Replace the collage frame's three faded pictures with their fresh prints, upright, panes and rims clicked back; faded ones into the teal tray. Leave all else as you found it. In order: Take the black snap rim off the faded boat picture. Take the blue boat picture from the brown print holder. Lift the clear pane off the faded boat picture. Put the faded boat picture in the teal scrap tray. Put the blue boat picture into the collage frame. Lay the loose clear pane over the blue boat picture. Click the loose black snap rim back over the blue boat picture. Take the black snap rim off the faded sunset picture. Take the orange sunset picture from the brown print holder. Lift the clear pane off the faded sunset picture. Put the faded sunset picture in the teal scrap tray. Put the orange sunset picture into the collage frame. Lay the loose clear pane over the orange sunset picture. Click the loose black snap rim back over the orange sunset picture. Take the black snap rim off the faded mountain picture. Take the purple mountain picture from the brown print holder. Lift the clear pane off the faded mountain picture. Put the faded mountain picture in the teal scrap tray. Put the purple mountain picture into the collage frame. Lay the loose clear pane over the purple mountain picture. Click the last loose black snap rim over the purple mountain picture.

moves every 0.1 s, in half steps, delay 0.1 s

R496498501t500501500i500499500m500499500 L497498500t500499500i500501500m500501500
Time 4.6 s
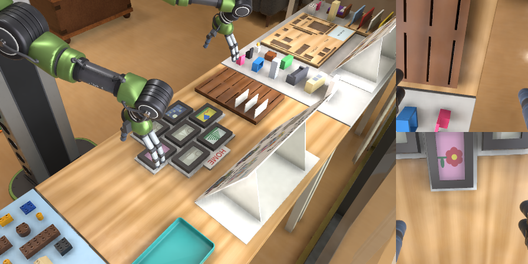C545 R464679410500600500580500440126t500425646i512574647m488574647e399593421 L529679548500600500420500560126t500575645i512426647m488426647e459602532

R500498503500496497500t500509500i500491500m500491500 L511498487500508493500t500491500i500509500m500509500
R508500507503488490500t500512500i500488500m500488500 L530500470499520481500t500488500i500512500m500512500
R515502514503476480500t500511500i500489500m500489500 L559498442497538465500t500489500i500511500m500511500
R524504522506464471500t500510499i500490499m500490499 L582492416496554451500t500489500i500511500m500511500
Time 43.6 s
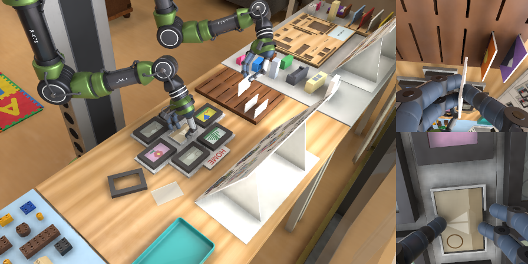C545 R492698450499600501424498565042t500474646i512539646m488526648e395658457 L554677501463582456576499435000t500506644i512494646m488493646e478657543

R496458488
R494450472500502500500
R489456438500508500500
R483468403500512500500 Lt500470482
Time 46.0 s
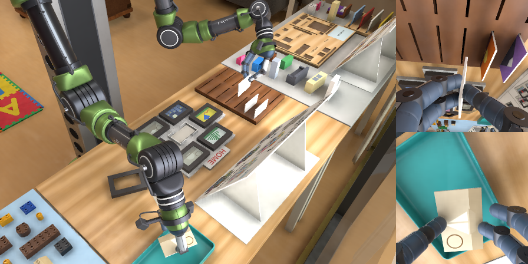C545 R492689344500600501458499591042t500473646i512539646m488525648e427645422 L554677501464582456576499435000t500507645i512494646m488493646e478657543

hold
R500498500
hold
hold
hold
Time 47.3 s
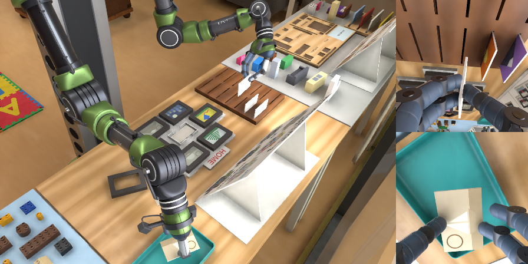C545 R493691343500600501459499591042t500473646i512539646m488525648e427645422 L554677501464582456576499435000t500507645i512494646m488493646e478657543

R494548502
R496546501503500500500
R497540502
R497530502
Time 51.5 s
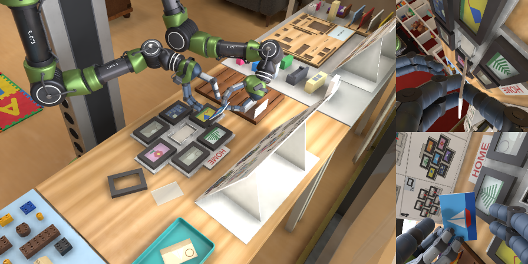C545 R514672459559568457428568510063t500460645i512539647m488539647e388658455 L530680463416538461553571454000t500507645i512494646m488493646e490653531

hold
L497498500
hold
hold
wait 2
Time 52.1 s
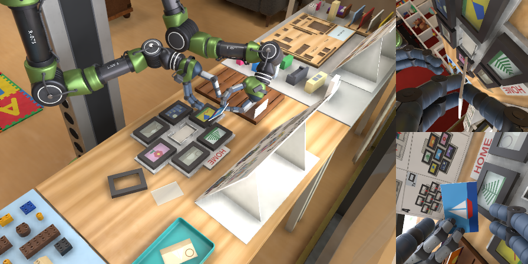C545 R514672460559568457428569509063t500460645i512539647m488539647e388658455 L529680462416537461553572454000t500507645i512494646m488493646e490653531

R497498500
R496498498
hold
hold
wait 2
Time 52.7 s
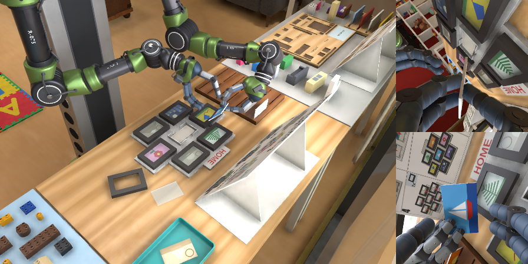C545 R514672460559568457428569509063t500460645i512539647m488539647e388658455 L529680462416537461553572454000t500507645i512494646m488493646e490653531

R506508495502500499500
R516518491
R522524486502500496500
R525528484
R524526485
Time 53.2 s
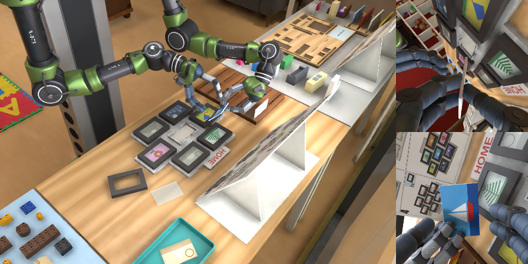C545 R517674458560568458429569510063t500460645i512539647m488539647e389658456 L529680462416537461553572454000t500507645i512494646m488493646e490653531

R520522487
R514516489
R510512493
hold
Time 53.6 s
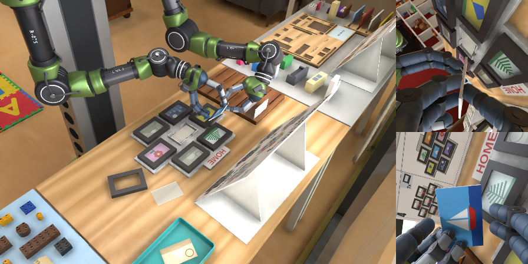C545 R520678456561568458429570510063t500460645i512539647m488539647e391658456 L529680462416537461553572454000t500507645i512494646m488493646e490653531

hold
hold
hold
Rt500516500m500482500
hold
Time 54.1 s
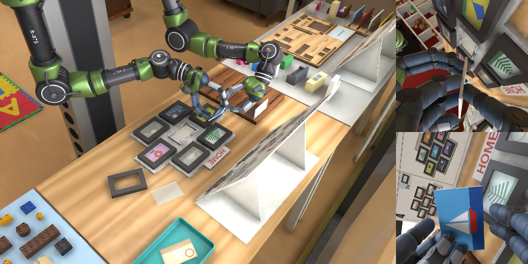C545 R521679456561567458429570510062t500460645i512539647m488539647e391658456 L529680462416537461553572454000t500507645i512494646m488493646e490653531

hold
Rt500510500m500489499
Rt500510499m500487497
Rt500513499m500483496
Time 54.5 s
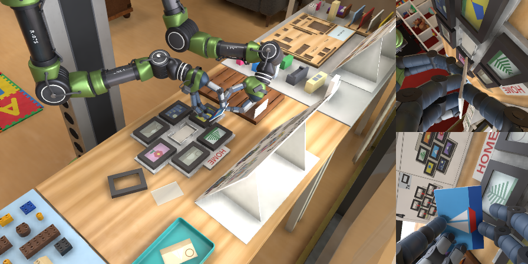C545 R520678456561567458429570510042t500474646i512539647m488526648e391658456 L530680462416537460553572455000t500507645i512494646m488494646e490653531

Rt500514497m500479493
Rt500515496m500474491
Rt500516494
hold
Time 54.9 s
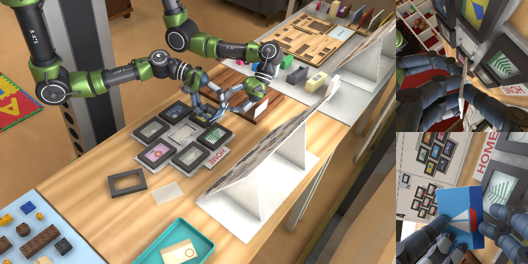C545 R520678456561567458429570510041t500475647i512539647m488526648e391658456 L529680462416537460553572455000t500507645i512494646m488494646e490653531

hold
hold
Lt500476487i500525485m500525485
Lt500492497i500509496m500509496
Lt500501500i500499500m500499500
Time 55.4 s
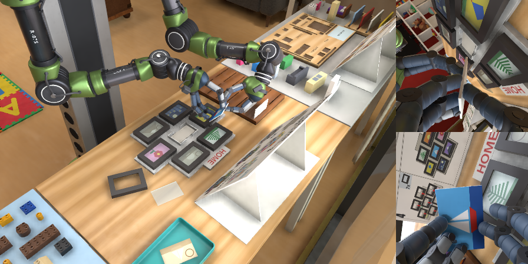C545 R520678456561567458429570510041t500475646i512539647m488527648e391658456 L529680462416537460553572455000t500507645i512493646m488494646e490653531

Lt500502500i500498500m500498500
Lt500503500i500497500m500497500
Lt500503499i500496499m500496499
Lt500509499i500492500m500492500
Lt500509499
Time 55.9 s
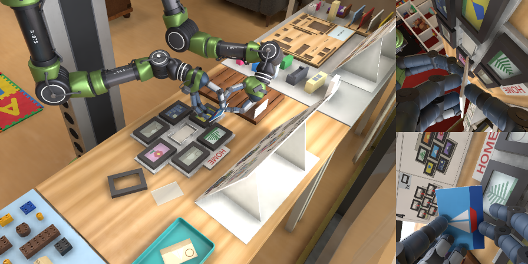C545 R521679456561567458429570510041t500475646i512539647m488527648e391658456 L529680462416537461553572454005t500512645i512490646m488490646e490653531

Lt500506500i500494501m500494501
Lt500502501
hold
hold
hold
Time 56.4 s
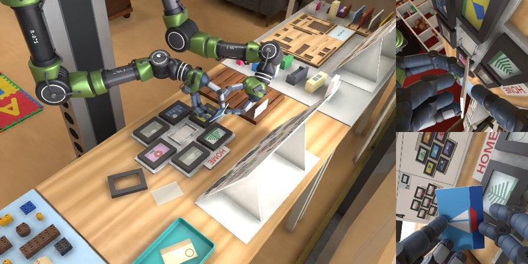C545 R521679456561567458429570510041t500475646i512539647m488527648e391658456 L529680462416537461553572454019t500519646i512483647m488483646e490653531

L505496504
L516492508
L531484515
L542480519499502498500
L540480520494510492500
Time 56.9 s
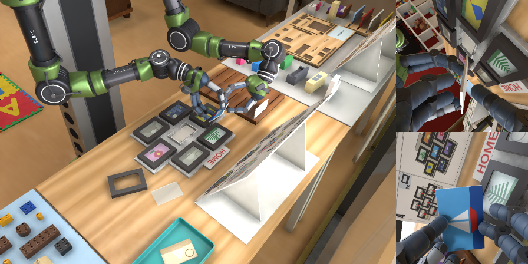C545 R521679456561567458429570510041t500475646i512539647m488527648e391658456 L533678464416537461553571454019t500519646i512483647m488483646e493652530

R497500500501502502500 L532482516490518483500
R488504497509506508500 L524486512485526474500
R478508494516512515500 L517488510482530469500
R467512492527516522500 L515488506481534467500
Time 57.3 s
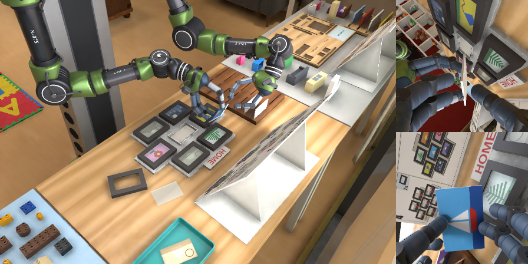C545 R519679455557571459427567514041t500475646i512539647m488527648e392658456 L538676466416544468555562443019t500519646i512483647m488483646e497650529

R461514491532520529500 L512490506481534467500
R457516492535522531500 L512490506481534467500
R457516492535522534500 L512490509481534467500
R456518491535522534500 L510490510479534466500
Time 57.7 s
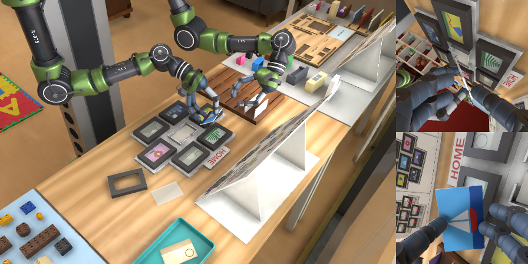C545 R513683454541585467420551533041t500475646i512539647m488527648e394658457 L541675468420556478552545428019t500519646i512483647m488483646e498649528

R457516489535524534500 L508490511479536466500
R454518489535524534500 L507492512479536466500
R454518489537524533500 L505494514481534467500
R457518489537524533500 L505494516481534467500
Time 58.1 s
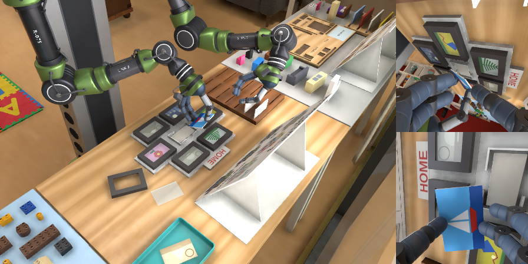C545 R506686453521596481419528551041t500475646i512539647m488527648e397658458 L542675470429569485544527414019t500519646i512483647m488483646e498650528

R456520488537522533500 L502496516481534467500
R452520489531520529500 L500496517481534467500
R446522488524516522500 L496498518481534467500
R448520491514510515500 L496500518481534467500
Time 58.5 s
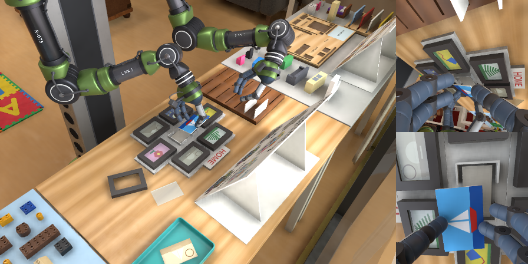C545 R498689451503600497422505563041t500475646i512539647m488527648e400658458 L543675473440579490530511405019t500519646i512483647m488483646e495651529

R456518491 L495498516482532469500
R471512494502502503500 L497498512489522478500
L498498507493512488500
hold
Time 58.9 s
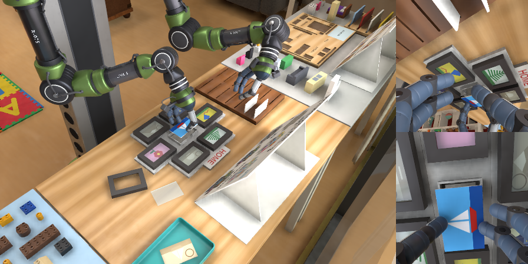C545 R493692450500600500424500565041t500475646i512539647m488527648e396658457 L543675475450586491518500402019t500519646i512483647m488483646e492652531

R497500500 L498500501
hold
hold
R500510500501500492500
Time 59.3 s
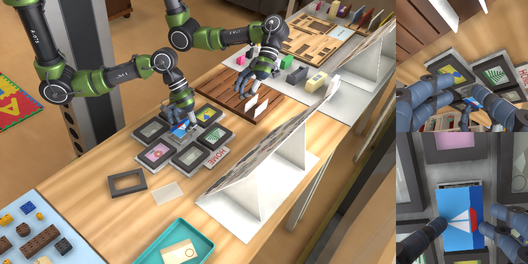C545 R493692450500600500424500565041t500475646i512539647m488527648e396658457 L543675475451587491517500401019t500519646i512483647m488483646e492652531

R503520500502500486500
R501526502502500486500
R501524502
R498516501
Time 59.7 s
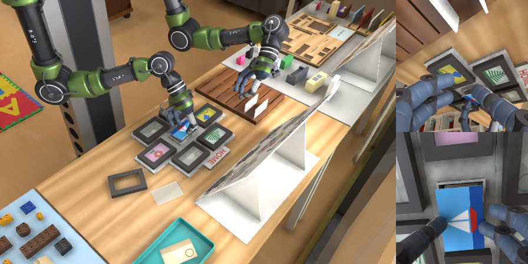C545 R493695450506600501424504565041t500475646i512539647m488527648e392658457 L543675475451587491517500401019t500519646i512483647m488483646e492652531

R496510501
R492506499
R490504500
R493504500499500506500
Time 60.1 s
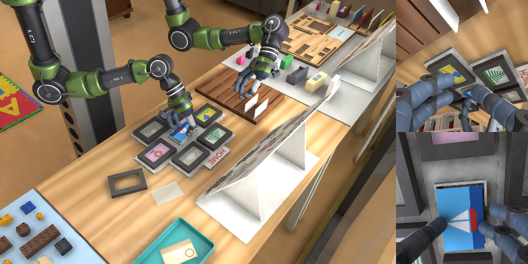C545 R493697450507600501424504565041t500475646i512539647m488527648e391658457 L543675475451587491517500401019t500519646i512483647m488483646e492652531

R496506501498500511500
R501510502498500517500
R503512500496500518500
R503510500498500514500
